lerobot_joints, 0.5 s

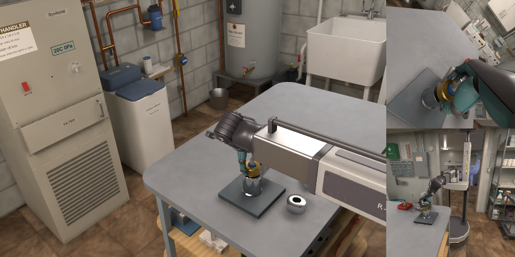R joints -9 89 134 -37 -90 84, 684 -14 999, -6 -2 -100, 23 -97 0, 50, tips 16 14 122, 24 80 123, 6 79 123, -8 28 65, -17 31 57. Torso joints 708. Camera 75 590 1678, 71 -47 -53, -59 -80 -9
{"j1.pos": -8.7, "j2.pos": 89.3, "j3.pos": 133.6, "j4.pos": -37.2, "j5.pos": -89.6, "j6.pos": 84.3, "grip.pos": 54, "thumb_x.pos": 15.8, "thumb_y.pos": 14.2, "thumb_z.pos": 122.1, "index_x.pos": 24.2, "index_y.pos": 79.9, "index_z.pos": 123.1, "middle_x.pos": 6.1, "middle_y.pos": 79.1, "middle_z.pos": 122.7, "ring_x.pos": -7.6, "ring_y.pos": 28.5, "ring_z.pos": 64.9, "little_x.pos": -17.0, "little_y.pos": 30.8, "little_z.pos": 56.9, "t1.pos": 708.0}

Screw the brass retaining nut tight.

{"j1.pos": -0.4, "j2.pos": 89.1, "j3.pos": 42.0, "j4.pos": -11.8, "j5.pos": -53.7, "j6.pos": 13.3, "grip.pos": 57, "thumb_x.pos": 15.8, "thumb_y.pos": 13.2, "thumb_z.pos": 121.1, "index_x.pos": 24.2, "index_y.pos": 82.1, "index_z.pos": 123.1, "middle_x.pos": 6.1, "middle_y.pos": 81.5, "middle_z.pos": 122.6, "ring_x.pos": -7.6, "ring_y.pos": 28.5, "ring_z.pos": 63.6, "little_x.pos": -16.5, "little_y.pos": 30.9, "little_z.pos": 57.4, "t1.pos": 707.9}
